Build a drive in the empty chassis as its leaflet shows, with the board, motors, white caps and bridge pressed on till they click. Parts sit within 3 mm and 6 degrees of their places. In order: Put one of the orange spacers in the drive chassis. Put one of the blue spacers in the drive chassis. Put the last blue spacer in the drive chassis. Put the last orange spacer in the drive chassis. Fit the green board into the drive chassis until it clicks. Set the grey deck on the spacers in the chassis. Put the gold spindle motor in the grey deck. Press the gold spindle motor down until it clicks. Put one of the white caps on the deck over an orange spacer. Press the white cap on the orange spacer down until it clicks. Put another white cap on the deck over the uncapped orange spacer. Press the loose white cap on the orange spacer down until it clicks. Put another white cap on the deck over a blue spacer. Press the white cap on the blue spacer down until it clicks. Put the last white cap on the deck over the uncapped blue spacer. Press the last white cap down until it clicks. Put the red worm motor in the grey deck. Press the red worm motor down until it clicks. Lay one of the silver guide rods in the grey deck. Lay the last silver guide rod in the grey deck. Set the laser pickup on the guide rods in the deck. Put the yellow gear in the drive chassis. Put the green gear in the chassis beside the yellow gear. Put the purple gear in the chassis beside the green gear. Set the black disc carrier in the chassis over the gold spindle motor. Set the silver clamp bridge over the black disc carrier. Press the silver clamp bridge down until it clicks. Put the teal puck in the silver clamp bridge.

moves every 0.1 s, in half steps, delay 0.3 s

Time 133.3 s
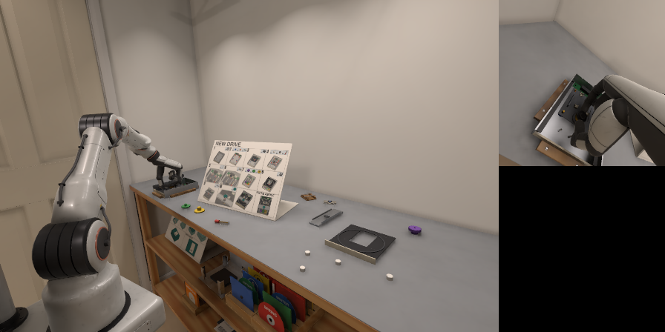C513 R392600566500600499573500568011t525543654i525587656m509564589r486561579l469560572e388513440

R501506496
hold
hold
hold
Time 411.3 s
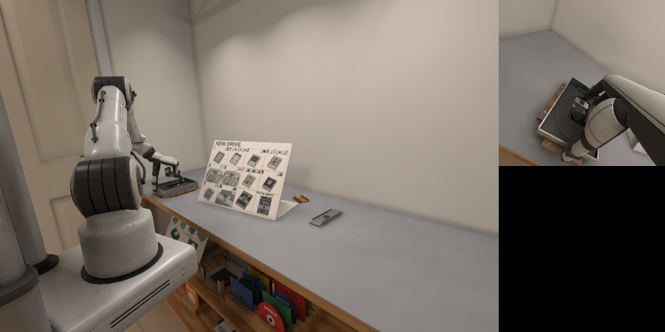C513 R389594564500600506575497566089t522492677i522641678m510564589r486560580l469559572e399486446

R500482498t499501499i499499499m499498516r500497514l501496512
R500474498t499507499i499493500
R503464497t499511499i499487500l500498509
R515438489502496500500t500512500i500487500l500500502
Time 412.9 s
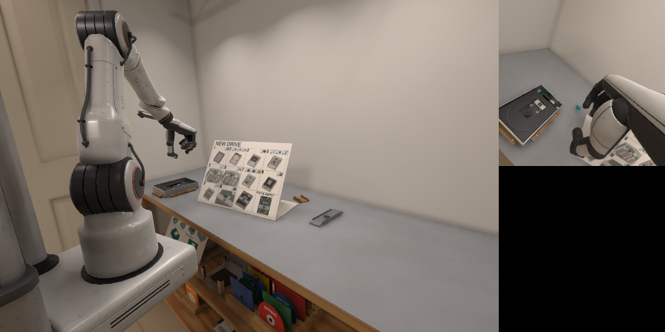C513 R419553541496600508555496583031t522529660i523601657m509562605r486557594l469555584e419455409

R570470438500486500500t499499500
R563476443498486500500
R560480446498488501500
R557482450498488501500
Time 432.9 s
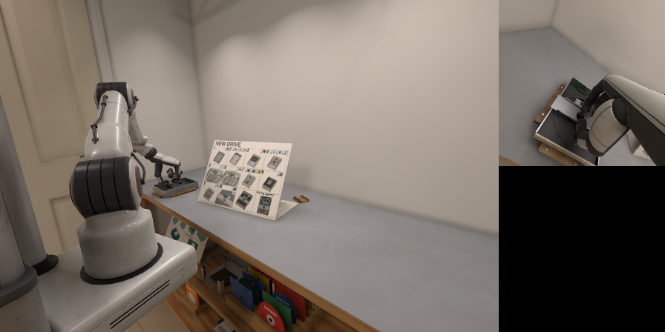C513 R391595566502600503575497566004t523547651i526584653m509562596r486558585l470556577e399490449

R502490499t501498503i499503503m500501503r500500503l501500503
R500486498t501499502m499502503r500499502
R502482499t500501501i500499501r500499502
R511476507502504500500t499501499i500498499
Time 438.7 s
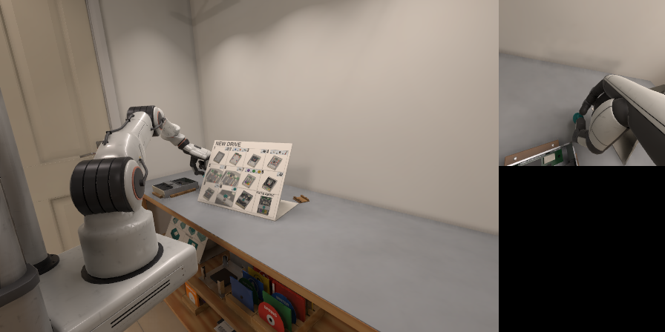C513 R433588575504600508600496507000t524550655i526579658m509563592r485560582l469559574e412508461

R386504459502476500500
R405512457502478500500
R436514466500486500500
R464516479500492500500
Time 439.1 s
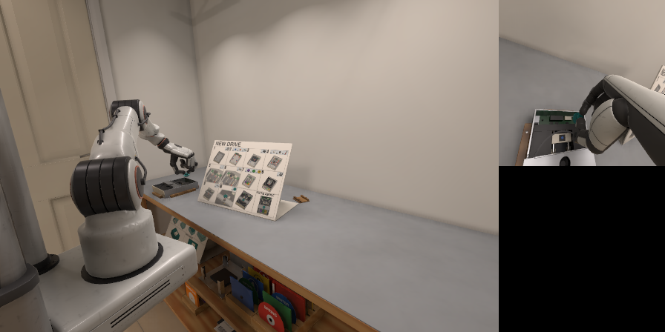C513 R408585573503600509597495525000t524550655i526579658m509563592r485560582l469559574e402502456

R488516491
R499510496
hold
hold
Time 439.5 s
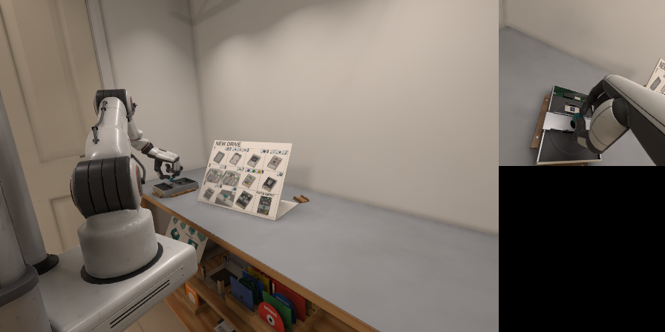C513 R392589566503599510593493536000t524550655i526579658m509563592r485560582l469559574e396495451

hold
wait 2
R501500496502500500500
R499502496504500499500
R499504496i500494497r500501499
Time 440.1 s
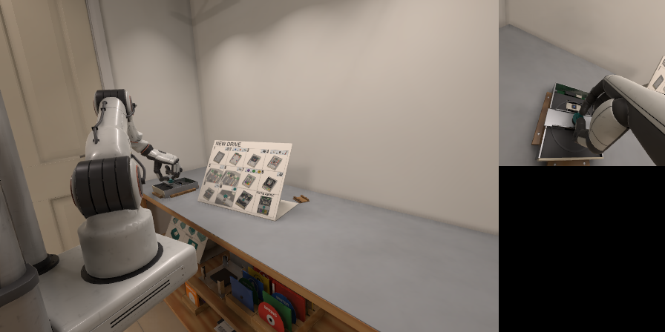C513 R392590566503599510593494536000t524550655i526579658m509563592r485560582l469559574e396495451

R500504498
R502506499
R500506498
R500506498
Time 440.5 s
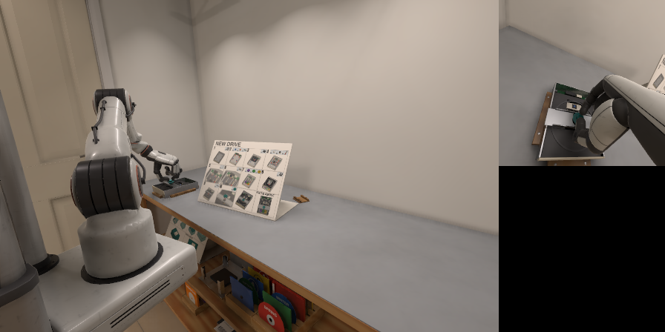C513 R392591566503599512593493536000t524550655i526579658m509563592r485560582l469559574e395494451

R501506496
R501502496
hold
hold
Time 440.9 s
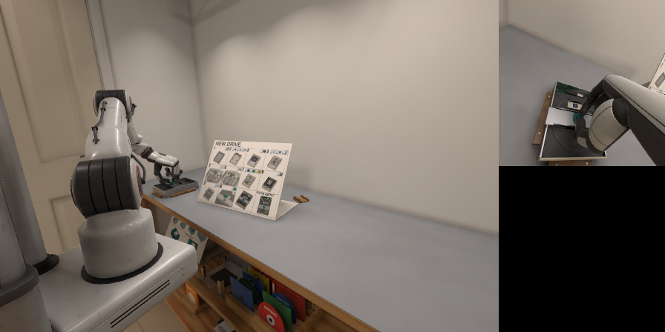C513 R392593566503599512593493536000t524550655i526579657m509563592r486560582l469559574e395495451

hold
Rt501503499i501497498
R500498498t500501500i500499500
Rt500499500i500501500
Rt500498500i500502500
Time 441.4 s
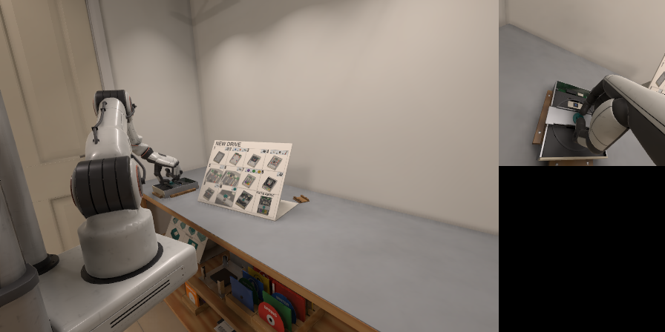C513 R392593566503599512593493536000t524550655i526579658m509563592r486560582l469559574e395495451

Rt500497500i500503500
Ri499506500m500498505r500497504l501498503
Rt500500499i499504499m500500509r500497505l501497505
Rm500500509r500496505l500499503
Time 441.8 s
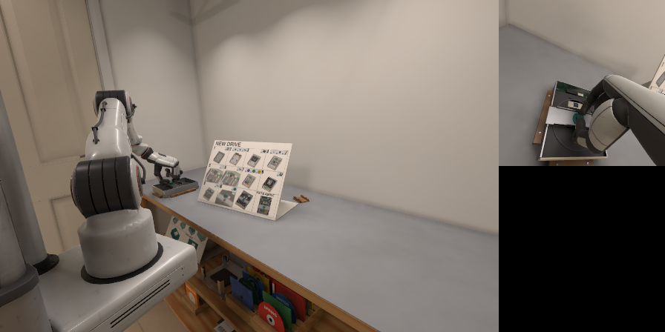C513 R392594566503599512593493536001t524549655i526580658m509563592r486560582l469559574e395496451

Rm500500507r500500507l500500502
Rt500501500m500500503r500500506l500500502
Rm500500503r500501505l501500502
Rl501500502
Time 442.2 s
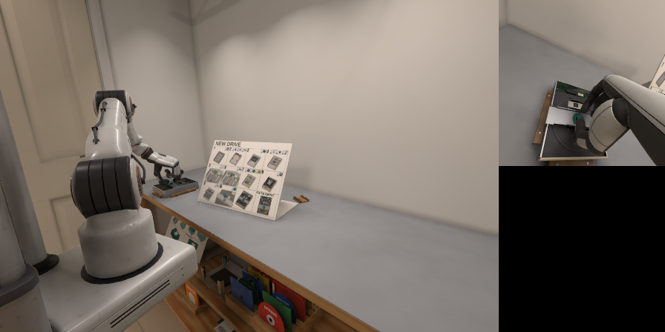C513 R392594566503599512593493536005t524547655i525586657m509562600r486557587l469556578e395496451

Rm500501502l501500502
Rl500500502
Rl500500503
hold
R501494496l501499502
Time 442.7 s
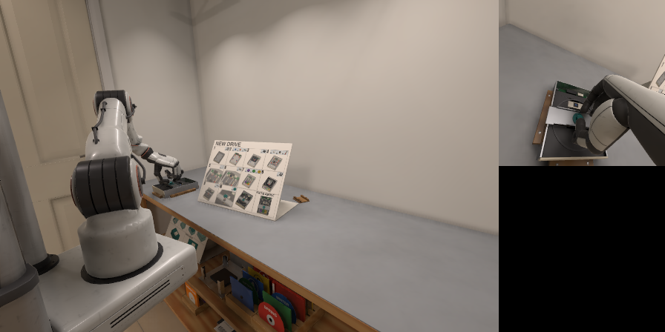C513 R392594566503599512593493536005t524548655i525586657m509562605r486557593l469556582e395496451

R501492496
R500490498
R500490498
R500486498
R500484498t500495500i500505500
R500482498t500489500i499510500
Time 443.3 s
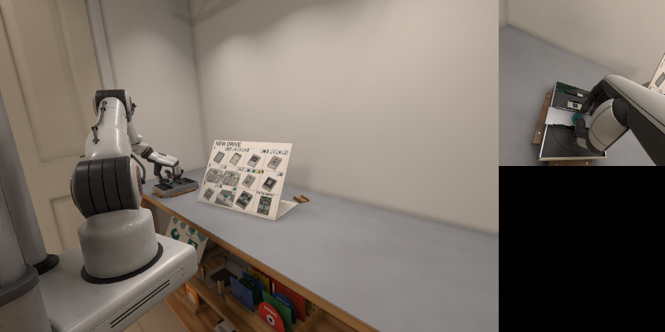C513 R392593566503599512593493536005t524548655i525586657m509562605r486557594l470555585e395495451

R501474496t499484501i498515500
R499462496t495484510i497516510
R497454495t496486517i497516520
R497454495t499487518i499511517
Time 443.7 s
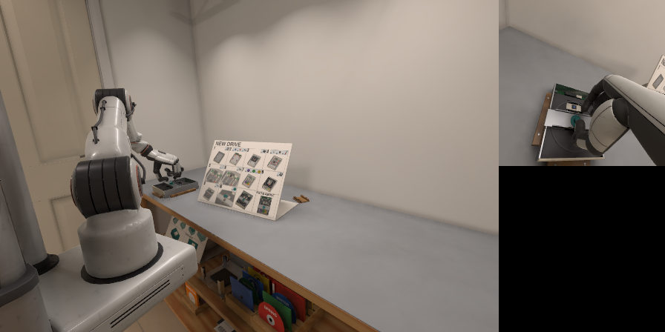C513 R392590566503599512593493536012t524543655i525591657m509562605r486557594l470555585e396494450

R497452495t503491510i500508508
R496452493t501496504i500504502
R492452490t501498501
R490454489t501497501
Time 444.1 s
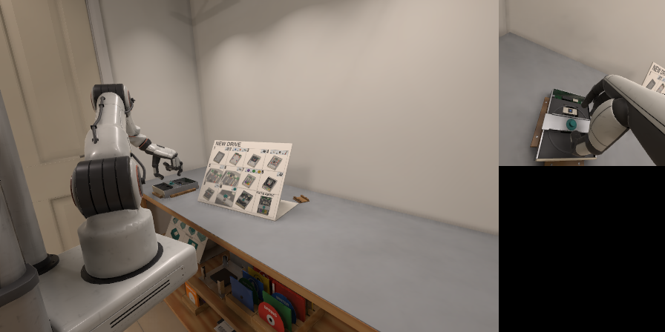C513 R392582566503599512593493536044t520522672i521613676m509562605r486557594l470555585e396491449

R489454487t499497500
R487458485
R484458482
R480462479
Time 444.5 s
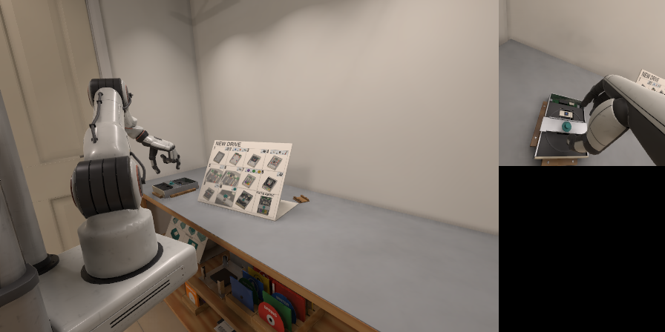C513 R390572564503599512593493537051t523517676i521617678m509562605r486557594l470555585e396487446

R477466476
R473474473
R473482473
R475492476
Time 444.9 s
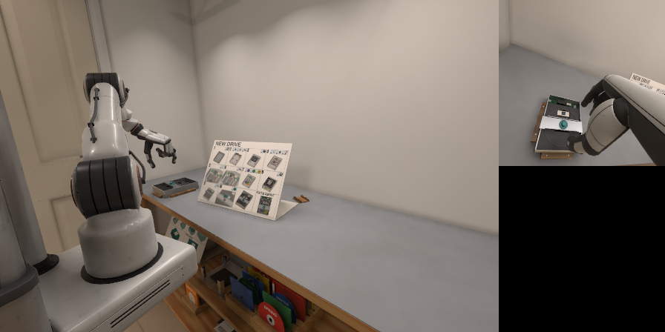C513 R386563561503599512593493536053t521515676i521617678m509562605r486557594l470555585e395483443

R482502481
R489506487
R496506493
R499502496
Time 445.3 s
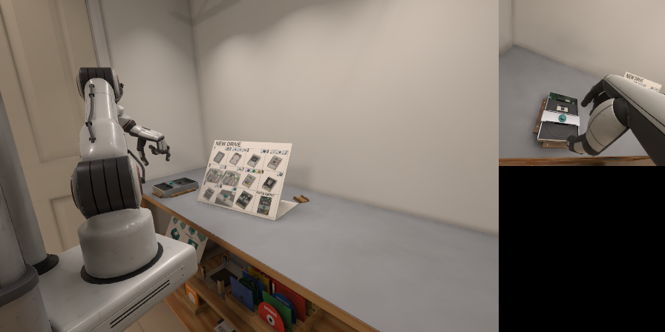C513 R381560556503599512593493536053t521515676i521617678m509562605r486557594l470555585e394480439

hold
R501498496
hold
hold
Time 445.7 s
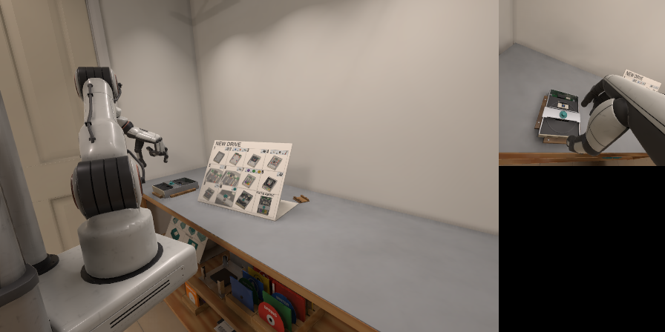C513 R379561554503599512593493536053t521515676i521617678m509562605r486557594l470555585e393480439

hold
hold
hold
hold
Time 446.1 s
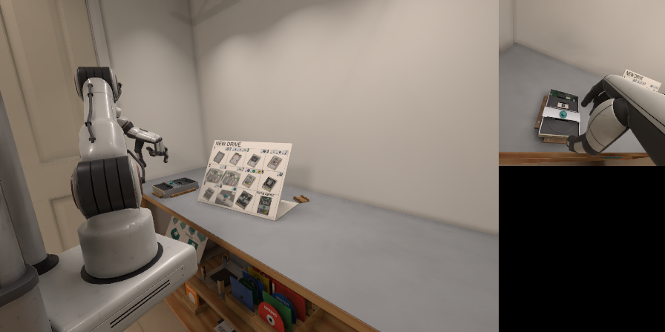C513 R379561554503599512593493536053t521515676i521617678m509562605r486557594l470555585e393480439

hold
hold
hold
hold
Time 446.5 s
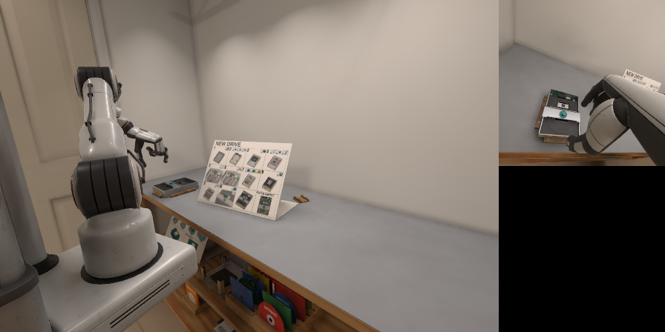C513 R379561554503599512593493536053t521515676i521617678m509562605r486557594l470555585e393480439

done
